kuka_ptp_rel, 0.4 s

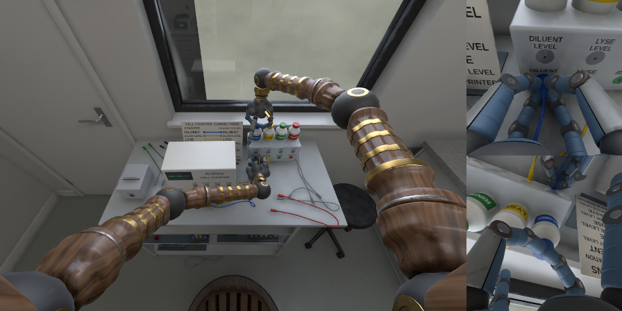R joints 15 86 -106 50 96 -75 -30, 881 -134 1060, 2 -1 -100, 42 91 0, 0, tips 0 -9 155, 127 0 172, 0 5 154, -116 0 177. L joints 3 44 -94 65 -26 -66 -119, 795 -134 874, 92 -1 -39, 28 -67 69, 6, tips 0 12 176, 13 -5 177, -4 -14 178, -13 -1 178. Torso joints 503. Base. Head 0 50. Camera 107 -2 1744, 64 0 -77, 0 -100 0

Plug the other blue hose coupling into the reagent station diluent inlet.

R: PTP_REL {A1 0.33, A2 0.19, A3 -0.05, A4 0.80, A5 -0.10, A6 0.06, A7 0.47}
L: PTP_REL {A1 0.79, A2 -0.63, A3 -0.59, A4 1.93, A5 -0.53, A6 -1.43, A7 -0.35}
L: GRIP(0.0)
SET_base({forward 0.4, left -0.2, turn_left -0.01})
